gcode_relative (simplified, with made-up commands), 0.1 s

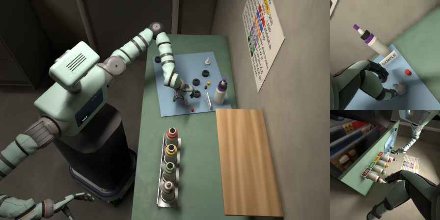R 406 -377 247, 84 9 -53, -10 99 0, 81, tips 13 -10 103, 18 89 104, 3 90 105. L 428 415 85, 0 0 -100, -62 -78 0, 38, tips 13 -14 105, 20 -65 105, 5 -65 105. Base. Camera 791 -420 1306, -29 47 -83, 85 53 0

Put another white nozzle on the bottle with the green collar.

T2 G91 G1 X-0.2 Y0.0 Z-3.7 A0.0 B0.0 C0.0 S37.8
